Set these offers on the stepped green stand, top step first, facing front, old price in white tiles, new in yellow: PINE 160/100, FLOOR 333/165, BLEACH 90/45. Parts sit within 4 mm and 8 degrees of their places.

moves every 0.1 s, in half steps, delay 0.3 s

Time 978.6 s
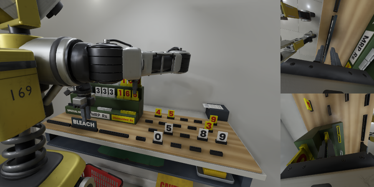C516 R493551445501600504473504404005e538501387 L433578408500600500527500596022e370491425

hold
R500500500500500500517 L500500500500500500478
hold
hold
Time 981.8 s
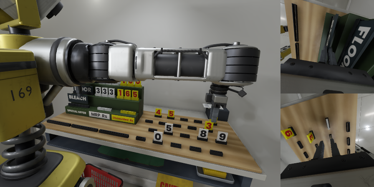C516 R588567391500600500473500404022e553500328 L405562456501600504527496596005e344487420

R508514493
hold
hold
hold
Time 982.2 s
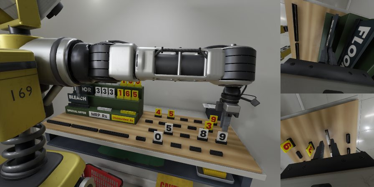C516 R596574386500600500473500404022e553501330 L405562456501600504527496596005e344487420

L502506499
L502514499
L500520500
L500522500
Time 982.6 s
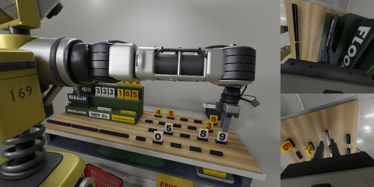C516 R596574386500600500473500404022e553501330 L405562456501600504527496596005e344487420

L500522500
L500518500
L500510500
hold
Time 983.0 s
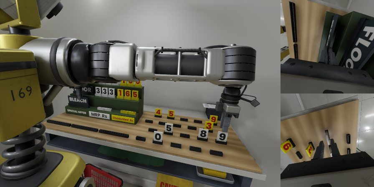C516 R596574386500600500473500404022e553501330 L405566455501600503527497596005e345489421

L500500500
hold
hold
hold
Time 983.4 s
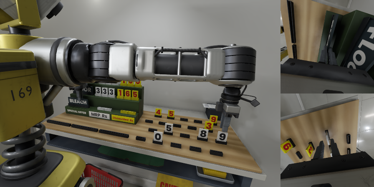C516 R596574386500600500473500404022e553501330 L405568456501600504527496596005e345490421

hold
hold
hold
hold
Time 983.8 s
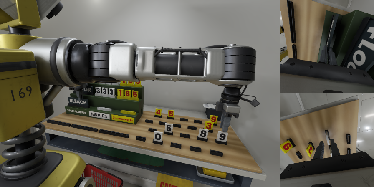C516 R596574386500600500473500404022e553501330 L405568456501600504527496596005e345490421

hold
R500502500
R502516499
R502532496
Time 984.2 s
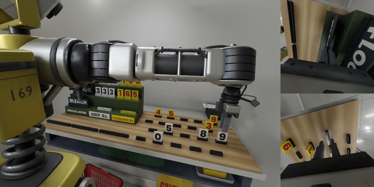C516 R596574386500600500473500404022e553501330 L405568456501600504527496596005e345490421

R500534497
R499526498
R500514500
hold
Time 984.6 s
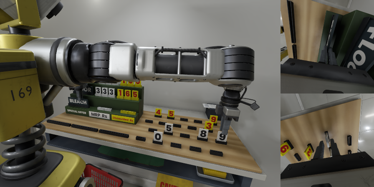C516 R596578385500600500473500404022e554501331 L405568456501600504527496596005e345490421

hold
R500500500500500500478 L500500500500500500517
hold
hold
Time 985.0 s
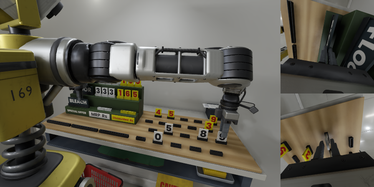C516 R596581386500600500473500404022e554502332 L405568456501600504527496596005e345490421

hold
R500498500 L500498500
R500486500 L500486500
R498468501 L499470498
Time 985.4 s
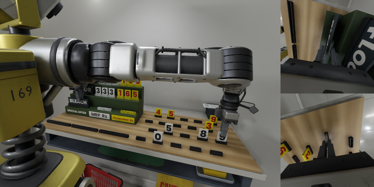C516 R596581386500600500473500404005e554502332 L405568456501600504527496596022e345490421

R491442505 L488456486
R479424510 L475448468
R459420522e496500480 L456450446497500500500e474484485
R437430534 L441458429496500501540e429472458
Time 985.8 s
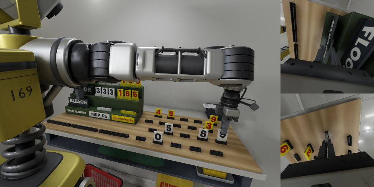C516 R596576386500600500473500404005e554501331 L405564455501600504527496596022e344489420

R423444543 L434466420497500500540e419474446
R413456543 L433474416497500500538
R410464546 L438482422
R409472547501500502500 L445490434497500503500
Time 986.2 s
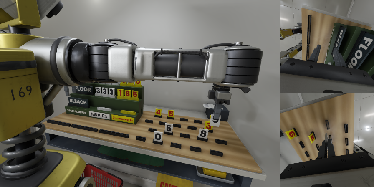C516 R585560391500600500473501404005e553500327 L395554443500600502527498596058e333483414

R407478546 L462500453
R404480545 L479508473
R403484544500500500500 L491508489497500500500
R403486544
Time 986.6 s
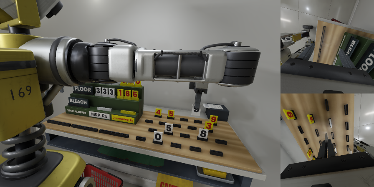C516 R566553401501600501473501404005e553500329 L383550427500600501527499596080e318482402

R405488543 L500500500
R403490541501500502500
R402492540
R401492541e493496569 Le500500500
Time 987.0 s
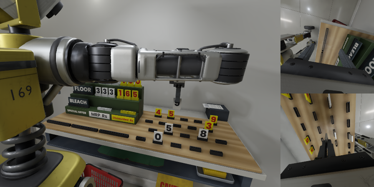C516 R545549411501600501473501404005e554500337 L381552425500600500527500596080e315484399

R401496541502500499500e487492574
R402496540
R399498537501500502500
R399498537
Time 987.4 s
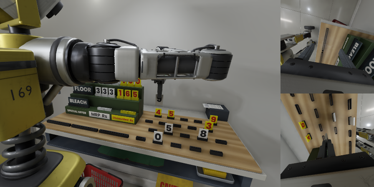C516 R524548419501600501473502404005e553501351 L381551425500600500527500596080e315483399

R399500537
R399502537
R400504534e450498583
R400506534503500500500e443496578
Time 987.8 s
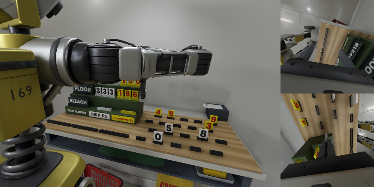C516 R502547427501600502473502404005e548500369 L381551425500600500527500596080e315483399

R398508532e439496573
R400510531
R399512529
R399516529
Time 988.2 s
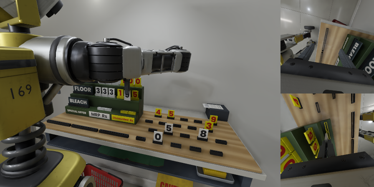C516 R480548435501600503473503404005e538500387 L381552425500600500527500596080e315483400

R400522528
R403528525503500500500
R416536519e428512536
R436542515e444514524
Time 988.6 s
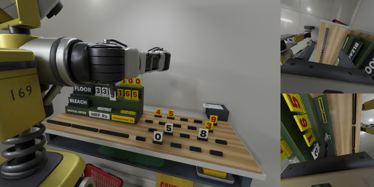C516 R458551441501600503473503404005e522501401 L381551425500600500527500596080e315483399

R462538509 Le503496500
R483530504
R496514501
hold
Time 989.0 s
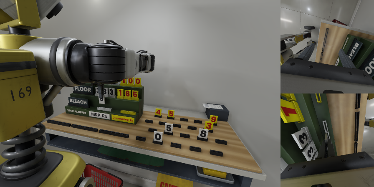C516 R442559445501600504473504404005e506504410 L381552425500600500527500596080e315484399

hold
hold
R500500500
hold
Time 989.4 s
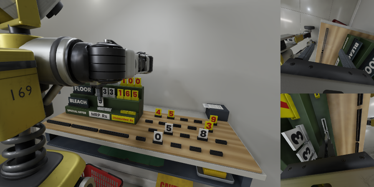C516 R441562445501600504473504404005e504505410 L381551425500600500527500596080e315483399

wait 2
R500506500
R500512500
R501520502
R501522502
R500520500
R498518501
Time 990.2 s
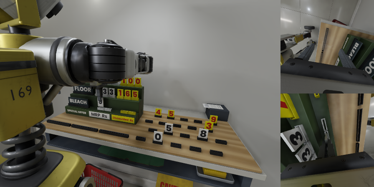C516 R441563445501600504473504404005e504506410 L381551425500600500527500596080e315483399

hold
R500504500
hold
hold
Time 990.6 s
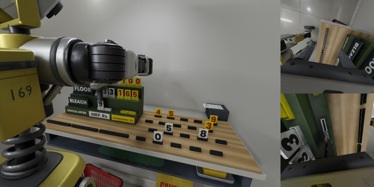C516 R441568446501600504473504404005e504508410 L381551425500600500527500596080e315483399

R500498500500500500517
hold
hold
hold
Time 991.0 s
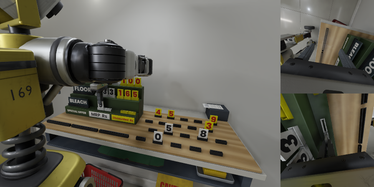C516 R441568446501600504473504404005e504509410 L381551425500600500527500596080e315483399

R500498500
R500488500
R502476499
R510468494
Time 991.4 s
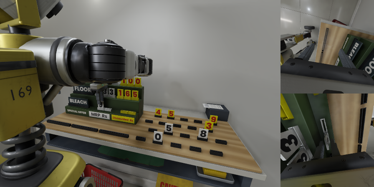C516 R441568446501600504473504404022e504509410 L381551425500600500527500596080e315483399

R521470482e526518488
R545480464e543562473
R569494448e563578456
R582502439497500500500e571560447
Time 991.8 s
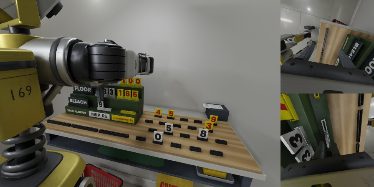C516 R442563445501600504473504404022e505507410 L381551425500600500527500596080e315483399

R584504435e577532442
R584508435e581512435
R584510435
R581512435
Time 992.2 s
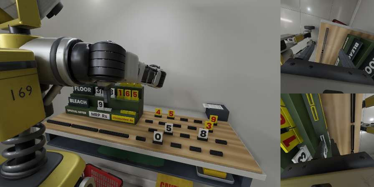C516 R457561433500600503473503404022e517519401 L381551425500600500527500596080e315483399

R581512435497500500500
R583512437
R583512437497500500500
R581514435
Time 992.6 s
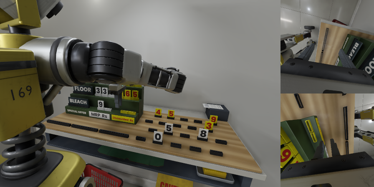C516 R474563420500600503473503404022e535521386 L381551425500600500527500596080e315483399

R581514435
R583516437497500500500
R583516437
R583518437
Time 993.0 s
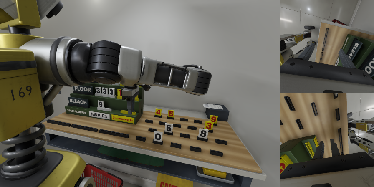C516 R492566406500600502473502404022e548516364 L381551425500600500527500596080e315483399

R581518438498500501500
R574518444
R562518452
R544516468499500498500
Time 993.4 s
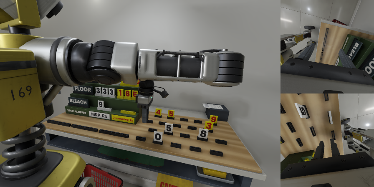C516 R510570392500600501473501404022e554503339 L381551425500600500527500596080e315483399

R526514481
R512508492
Re499506498
hold
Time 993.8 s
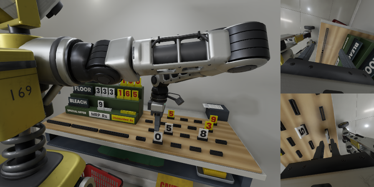C516 R522573383500600501473501404022e552491324 L381551425500600500527500596080e315483399

hold
R498518501
R497532503
R498534501
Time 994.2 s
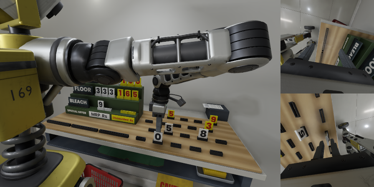C516 R523574383500600500473500404022e551491323 L381551425500600500527500596080e315483399

R500524500
R500514500
hold
hold
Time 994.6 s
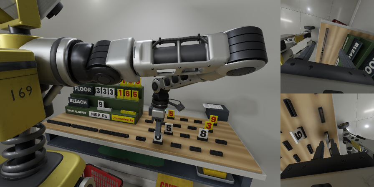C516 R522580383500600500473500404022e552493325 L381551425500600500527500596080e315483399

R500498500500500500478
hold
hold
hold
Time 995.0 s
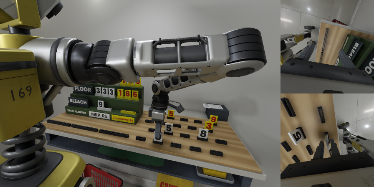C516 R522581383500600500473500404022e552494326 L381551425500600500527500596080e315483399

R500498500
R500486500
R498468501
R494440505
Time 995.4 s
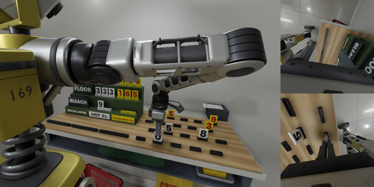C516 R522581383500600500473500404005e552494326 L381551425500600500527500596080e315483399

R486418512
R468414527
R450424543500500500500
R433444557
